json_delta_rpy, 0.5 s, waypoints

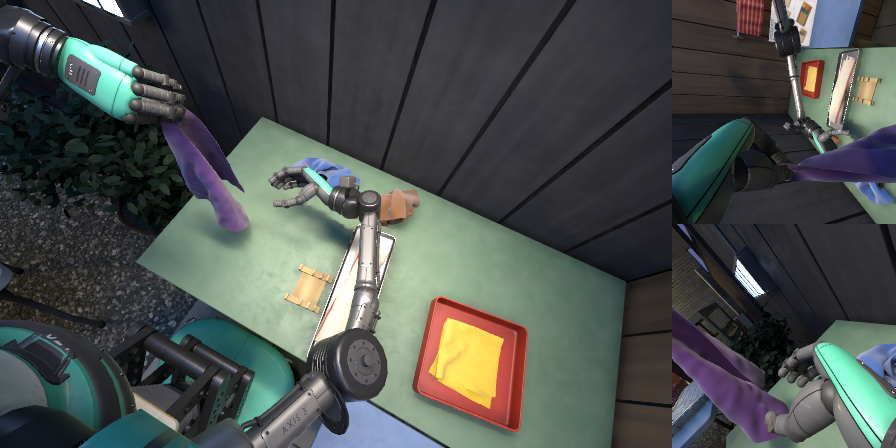R 528 -40 941, -61 74 -27, 77 63 -1, 46, tips 15 16 124, 21 77 125, 4 78 125, -13 78 121, -28 80 109. L 461 78 1183, 62 -23 -75, 30 95 -5, 0, tips 12 -43 125, 18 -51 126, 3 -50 127, -13 -47 121, -27 -49 109. Base. Camera 238 -305 1560, 41 15 -90, 45 -89 5

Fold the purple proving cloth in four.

{"right": {"position": {"x": 4.6, "y": 7.1, "z": -2.5}, "rotation": {"roll": 0.1, "pitch": -0.1, "yaw": -0.3}, "grip": 0.49, "thumb": {"thumb_x": 0.2, "thumb_y": -0.2, "thumb_z": 0.0}, "index": {"index_x": 0.0, "index_y": 0.1, "index_z": -0.1}, "middle": {"middle_x": 0.0, "middle_y": 0.0, "middle_z": 0.5}, "ring": {"ring_x": 0.0, "ring_y": 0.6, "ring_z": 0.0}, "little": {"little_x": -0.2, "little_y": 0.4, "little_z": 0.0}}, "left": {"position": {"x": -2.4, "y": -0.2, "z": 0.7}, "rotation": {"roll": -0.1, "pitch": 0.1, "yaw": -4.8}, "thumb": {"thumb_x": 5.9, "thumb_y": -26.2, "thumb_z": -10.7}, "index": {"index_x": 1.6, "index_y": 14.8, "index_z": -6.4}, "middle": {"middle_x": 1.5, "middle_y": 9.0, "middle_z": -5.2}, "ring": {"ring_x": 0.0, "ring_y": 0.1, "ring_z": 0.0}, "little": {"little_x": 0.1, "little_y": 0.0, "little_z": 0.0}}, "base": {"forward": 0.1, "left": -0.1, "turn_left": 0.0}}
